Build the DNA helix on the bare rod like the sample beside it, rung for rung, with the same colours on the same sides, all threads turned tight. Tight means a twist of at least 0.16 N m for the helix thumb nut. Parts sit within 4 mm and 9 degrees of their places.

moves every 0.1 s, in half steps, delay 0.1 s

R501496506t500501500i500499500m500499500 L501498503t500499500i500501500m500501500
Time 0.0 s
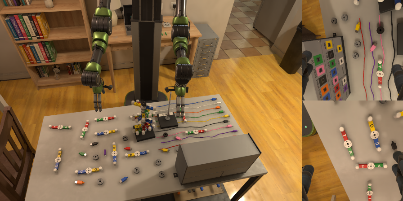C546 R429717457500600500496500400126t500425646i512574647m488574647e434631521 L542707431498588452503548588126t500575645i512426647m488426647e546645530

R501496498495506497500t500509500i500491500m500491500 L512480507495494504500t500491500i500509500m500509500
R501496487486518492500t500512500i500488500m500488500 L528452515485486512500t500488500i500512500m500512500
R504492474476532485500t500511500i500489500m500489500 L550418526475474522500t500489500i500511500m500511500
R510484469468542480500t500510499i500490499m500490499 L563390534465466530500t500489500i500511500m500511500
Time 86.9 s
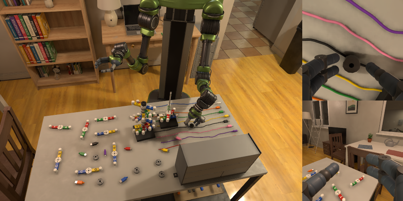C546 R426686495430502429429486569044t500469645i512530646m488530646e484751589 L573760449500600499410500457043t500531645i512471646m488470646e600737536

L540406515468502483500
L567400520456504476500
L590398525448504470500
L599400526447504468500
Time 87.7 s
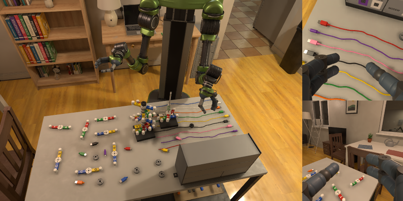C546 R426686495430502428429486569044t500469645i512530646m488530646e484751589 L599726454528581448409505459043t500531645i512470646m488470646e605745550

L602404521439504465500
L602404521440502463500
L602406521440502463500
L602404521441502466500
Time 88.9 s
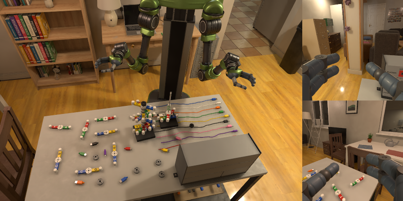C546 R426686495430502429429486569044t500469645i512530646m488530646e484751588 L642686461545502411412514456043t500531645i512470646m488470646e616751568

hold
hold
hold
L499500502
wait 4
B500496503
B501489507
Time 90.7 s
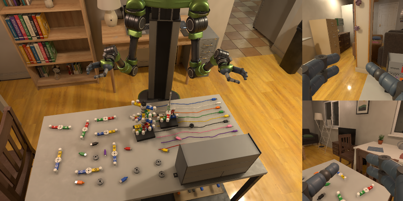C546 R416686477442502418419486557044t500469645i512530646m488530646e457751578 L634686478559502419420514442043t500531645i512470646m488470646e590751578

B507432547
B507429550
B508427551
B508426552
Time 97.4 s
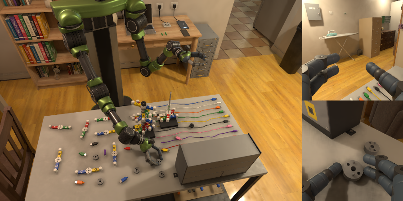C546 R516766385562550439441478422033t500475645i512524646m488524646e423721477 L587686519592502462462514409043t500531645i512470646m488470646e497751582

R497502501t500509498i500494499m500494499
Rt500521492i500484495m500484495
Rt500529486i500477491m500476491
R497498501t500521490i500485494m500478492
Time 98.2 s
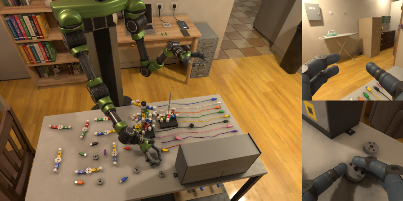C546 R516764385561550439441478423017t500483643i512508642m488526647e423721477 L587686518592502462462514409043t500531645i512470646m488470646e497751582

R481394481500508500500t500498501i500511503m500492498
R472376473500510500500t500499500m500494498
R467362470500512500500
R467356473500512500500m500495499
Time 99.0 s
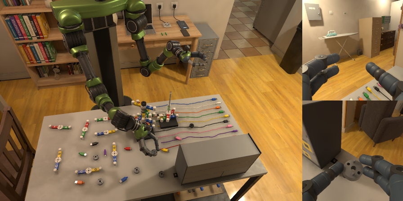C546 R508720379554550432432478430027t500477645i512519646m488523647e422717473 L587686518592502462462514409043t500531645i512470646m488470646e497751582

R499366558500512500500
R506378581500512500500
R517400606500510500500
R521422623500510500500m500494499
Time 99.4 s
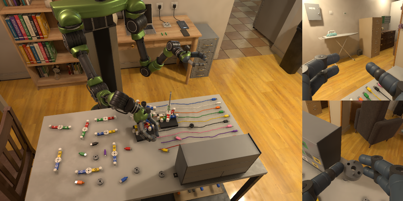C546 R508697389549550429428478435026t500477645i512518646m488523647e427716475 L587686518592502462462514409043t500531645i512470646m488470646e497751582

R524446637500508500500t500505499i500499500
R525464642500508500500
R526480645500506500500m500493498
R527492648500506500500i500499500
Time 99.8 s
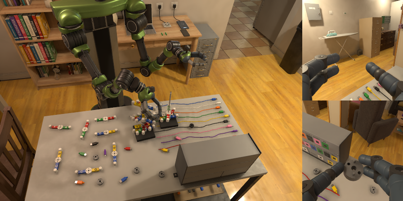C546 R512688412545550426424478438025t500478645i512518646m488524647e434721486 L587686518592502462462514409043t500531645i512470646m488470646e497751582

R524502648t500503499i500501500m500494498
R521508649500504500500t500502500m500495499
R520514648500504500500t500501500i500502501m500496499
R521518646
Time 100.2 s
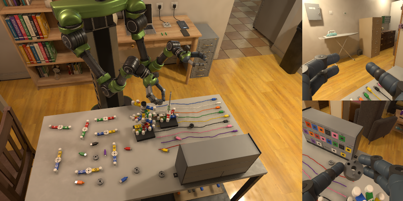C546 R516688438543550425423478440026t500477646i512518646m488523647e437727500 L587686518592502462462514409043t500531645i512470646m488470646e497751582

R519522645500504500500
R516522639i500501500
R512520618m500497500
R508516590t500501500
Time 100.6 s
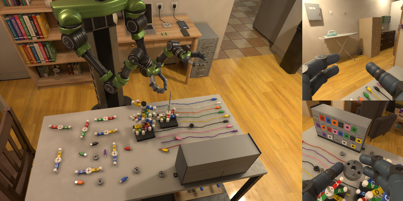C546 R520692463542550424421478442027t500477646i512520646m488523647e438733515 L587686519592502462462514409043t500531645i512470646m488470646e497751582

R503510553i500501500
Rm500497499
hold
hold
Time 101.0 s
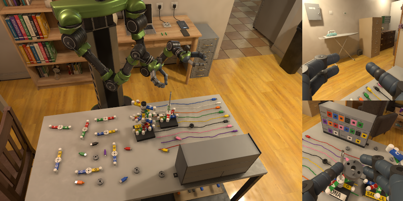C546 R521694472542550424421478442028t500477646i512520646m488523647e438734519 L587686518592502462462514409043t500531645i512470646m488470646e497751582

hold
R518498485
R541500471
R557500457
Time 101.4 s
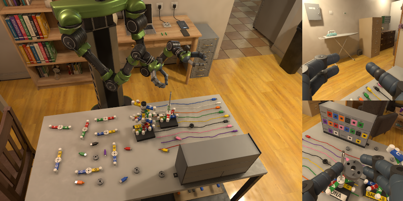C546 R524694470542550424421478442028t500477646i512521646m488523647e439733518 L587686519592502462462514409043t500531645i512470646m488470646e497751582

R557500457
R543500468
R527500479
R511502490
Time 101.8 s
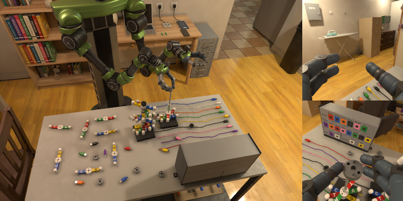C546 R533695464541550424421478442028t500477646i512521646m488523647e443729515 L587686518592502462462514409043t500531645i512470646m488470646e497751582

R502506497
R500510500
R497510501
R497508501
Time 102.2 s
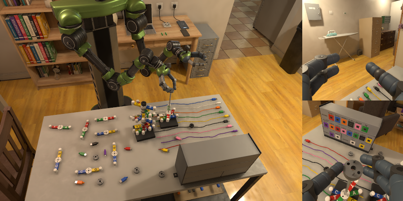C546 R533696463542550424421478442028t500477646i512521646m488523647e443729515 L587686518592502462462514409043t500531645i512470646m488470646e497751582

R497506501
R497506501
R497506501
hold
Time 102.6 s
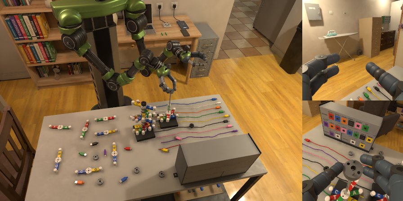C546 R533698463542550424422478442028t500477646i512521646m488523647e442730515 L587686518592502462462514409043t500531645i512470646m488470646e497751582

hold
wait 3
R494498501
hold
hold
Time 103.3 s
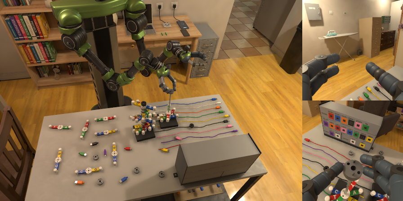C546 R533698463542550424422478442028t500477646i512521646m488523647e442730515 L587686518592502462462514409043t500531645i512470646m488470646e497751582

hold
R497522501
R497548501
R497582501
R497600501
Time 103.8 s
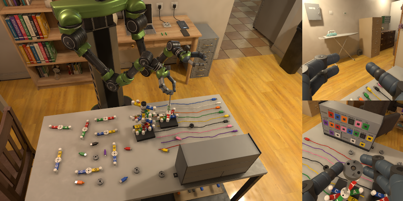C546 R533703463542550424422478442028t500477646i512521646m488523647e438734516 L587686519592502462462514409043t500531645i512470646m488470646e497751582

R497614501
R497618501
R497618501
R496612502
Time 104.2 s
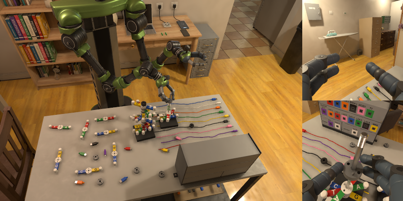C546 R533723463542550424421478442028t500477646i512521646m488523647e428741520 L587686518592502462462514409043t500531645i512470646m488470646e497751582

R496592502
R496568502
R497542501
R497530501
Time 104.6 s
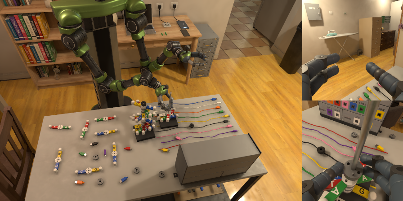C546 R533739463542550424421478442028t500477646i512521646m488523647e422744522 L587686518592502462462514409043t500531645i512470646m488470646e497751582

R497520501
R497518501
hold
hold
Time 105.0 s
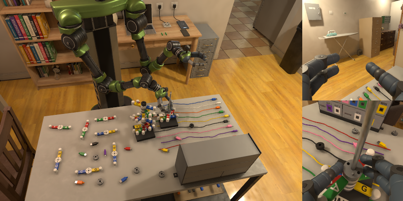C546 R533743463542550424421478442028t500477646i512521646m488523647e421745522 L587686518592502462462514409043t500531645i512470646m488470646e497751582

hold
R497498501m500498500
R497496501t500501500m500499500
Rt500499500i500501500m500501500
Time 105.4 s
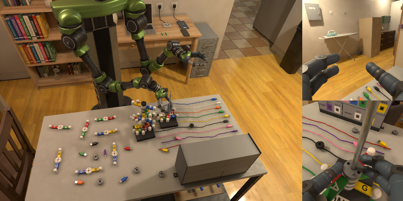C546 R533743463542550424422478442029t500477646i512521646m488524647e421745522 L587686518592502462462514409043t500531645i512470646m488470646e497751582

Rt500498500i500503500m500502500
R497496501t500496500i500504500m500504500
Rt500495500i500505500m500505500
Rt500495499i500506500
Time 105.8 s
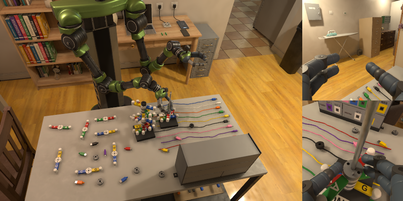C546 R533743463542550424421478442036t500473646i512524646m488527647e421745522 L587686518592502462462514409043t500531645i512470646m488470646e497751582

Rm500502499
hold
R497494501t500499500i500502500m500501499
R495476504t500499500m500501500
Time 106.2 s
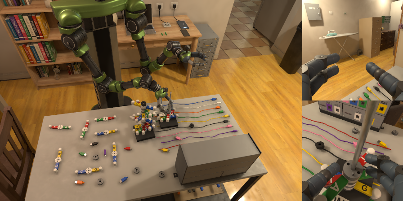C546 R533743463542550424422478442042t500470645i512529647m488529646e421745522 L587686518592502462462514409043t500531645i512470646m488470646e497751582

R490456513
R477446538i500501500
R460448558501504498500
R428460559500520500500
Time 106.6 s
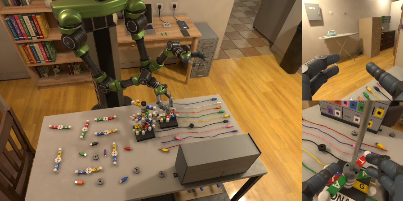C546 R530735468542550424421478442044t500469645i512530647m488530647e421745524 L587686518592502462462514409043t500531645i512470646m488470646e497751582

R401474543500538500500
R377488516500550500500
R363500498500552500500
R357508485500552500500
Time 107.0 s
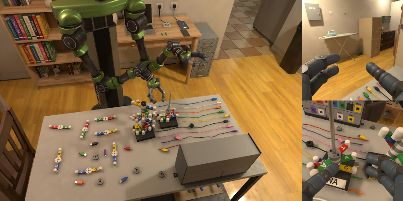C546 R511732473522550417410479463044t500469645i512530647m488530647e413749529 L587686519592502462462514409043t500531645i512470646m488470646e497751582

R355512479500550500500
R355514477500550500500
R354516474499548502500
R355518472499548502500
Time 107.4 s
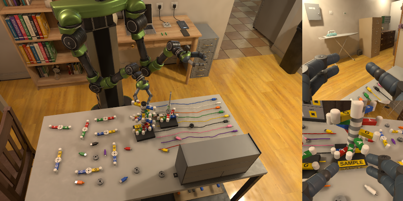C546 R485734469498551414403479490044t500469645i512530647m488530647e401752532 L587686518592502461462514409043t500531645i512470646m488470646e497751582

R355520472499550502500
R356520471499550502500
R356520471499552502500
R356518471500552500500
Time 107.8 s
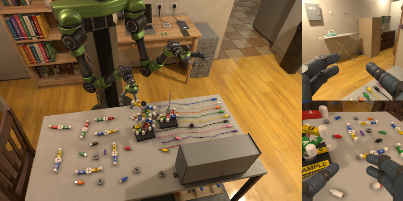C546 R460738464473550418404478518044t500469645i512530647m488530647e390754534 L587686518592502461462514409043t500531645i512470646m488470646e498751582

R356518471500552500500
R355518469499550502500
R355518469499550502500
R355516469499550502500
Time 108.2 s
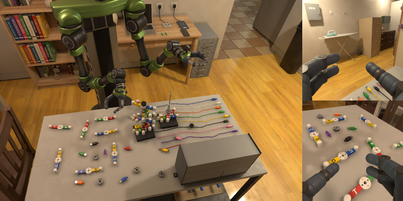C546 R435741459450550430414478546044t500469645i512530647m488530647e381754537 L587686518592502461462514409043t500531645i512470646m488470646e498751582

R356514471500548500500
R356514471499546502500
R355514469499546502500
R355514469499546502500
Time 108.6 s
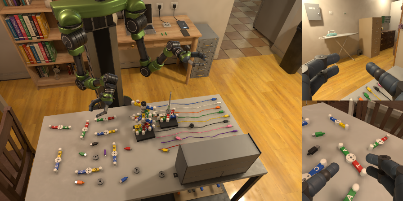C546 R410744454432550447430478568044t500469645i512530647m488530647e376754542 L587686518592502461462514409043t500531645i512470646m488470646e498751582

R353514468500544500500
R356514468500542500500
R354516467499542502500
R356520468499544502500
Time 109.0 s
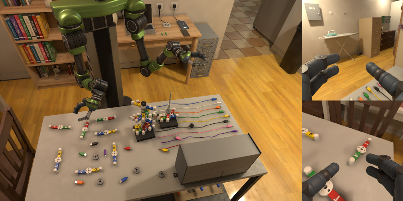C546 R384746449421551466450478584044t500469645i512530647m488530647e376754546 L587686518592502461462514409043t500531645i512470646m488470646e498751582

R360524468499544502500
R384532471500544500500
R413536477500538500500
R450528486500526500500
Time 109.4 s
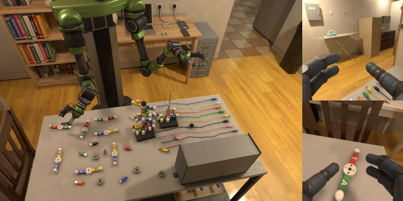C546 R363751444415551488474478594044t500469645i512530647m488530647e381754542 L587686518592502461462514409043t500531645i512470646m488470646e498751582

hold
hold
hold
hold
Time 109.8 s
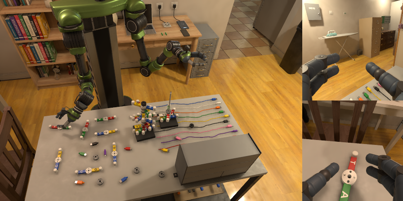C546 R361753444414550493479478595044t500469645i512530647m488530647e381754541 L587686518592502462462514409043t500531645i512470646m488470646e498751582

hold
R500500500
R502502501
hold
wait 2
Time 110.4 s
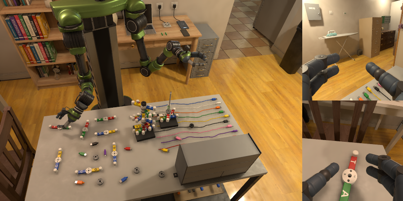C546 R361753443414550492479478595044t500469645i512530647m488530647e381754541 L587686518592502462462514409043t500531645i512470646m488470646e497751582

R491524499
R486548501
R486562501
R490558501
R494544501
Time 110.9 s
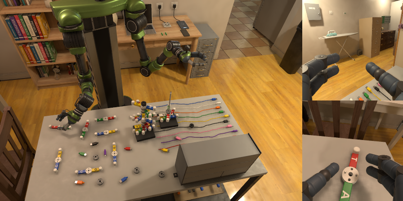C546 R359761443414550493479478595044t500469645i512530647m488530647e380754544 L587686518592502462462514409043t500531645i512470646m488470646e498751582

R496532502t500504500i500496500m500496500
R499518502t500505500i500495500m500495500
Ri500495500m500495500
R499504502500500500500t500505500i500495500m500495500
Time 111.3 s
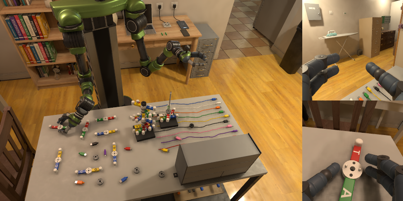C546 R359766443414550492479478595037t500472645i512526647m488526647e380754545 L587686518592502462462514409043t500531645i512470646m488470646e497751582

Rt500505500i500496500m500496500
Rt500501500i500499500m500499500
Rt500509497i500493498m500493498
Rt500518493i500486495m500485495
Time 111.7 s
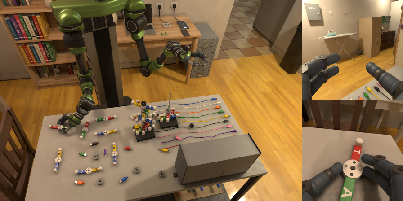C546 R359766443414550492479479595031t500475645i512523646m488523647e380754545 L587686518592502462462514409043t500531645i512470646m488470646e497751582

R499500502t500524490i500481493m500480493
R499488502t500518493i500489496m500481494
R502472501t500509498i500499501m500484496
R510450504500496500500t500500501i500508504m500488497
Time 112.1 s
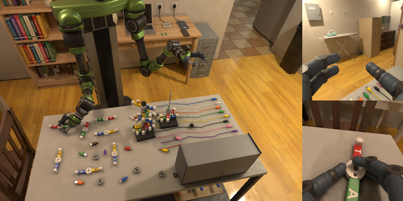C546 R359766443414550492479478595016t500483642i512506641m488526647e380754545 L587686518592502462462514409043t500531645i512470646m488470646e498751582

R527434505500490500500t500497502i500511505m500490498
R565430512500482500500t500498501i500509503m500492498
R602434518500478500500t500499500i500506501m500494498
R626442523500476500500
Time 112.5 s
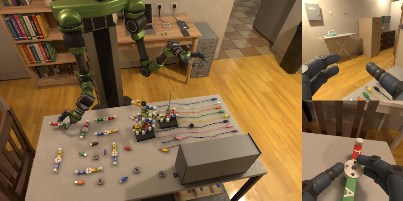C546 R366755444415550486472478594026t500477645i512517646m488523647e380754543 L587686518592502462462514409043t500531645i512470646m488470646e498751582

R634444526500476500500i500502500
R637446530500476500500t500505499i500499500m500494499
R636444531500478500500t500509498i500496499m500492498
R634442533500478500500t500514496i500492498m500488497
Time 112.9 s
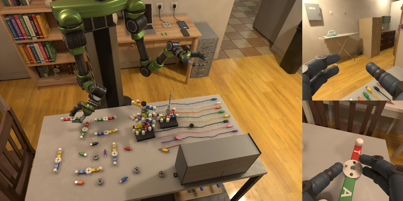C546 R389745448417550474459478588027t500477645i512518646m488522647e382754538 L587686518592502462462514409043t500531645i512470646m488470646e497751582

R633440535500476500500m500486496
R632438537500474500500t500510497i500496499m500487496
R631436538501474498500t500505499i500501501m500489497
R629432539501472498500t500503499i500504501m500491497
